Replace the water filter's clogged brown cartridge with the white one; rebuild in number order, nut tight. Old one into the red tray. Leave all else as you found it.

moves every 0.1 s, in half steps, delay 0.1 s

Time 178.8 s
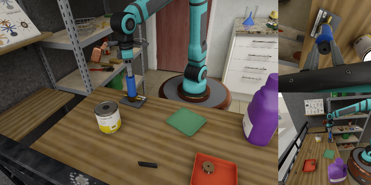C535 R478595431500600500507500400025

R503504500500526500500
hold
hold
hold
hold
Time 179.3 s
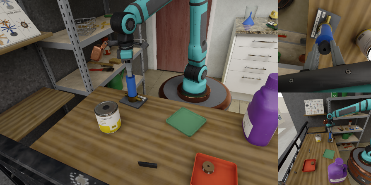C535 R478595431500600500498500400025

hold
hold
R503504500500508500500
R503504500500514500500
R503504500500522500500
R503504500500526500500
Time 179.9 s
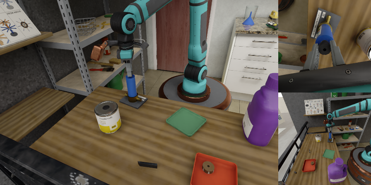C535 R478595431500600500493500400025

hold
R501504502500514500500
hold
hold
hold
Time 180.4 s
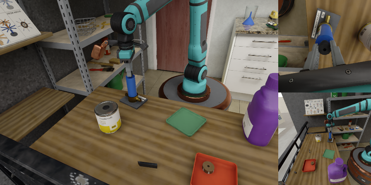C535 R478595431500600500484500401025

hold
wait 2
R504504502500508500500
R504504502500514500500
R504504502500522500500
R503504500500526500500
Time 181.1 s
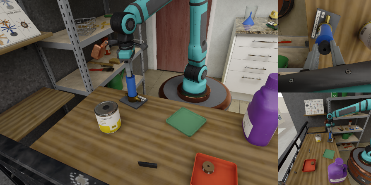C535 R478595431500600500480500402025

hold
R501504502500514500500
hold
hold
hold
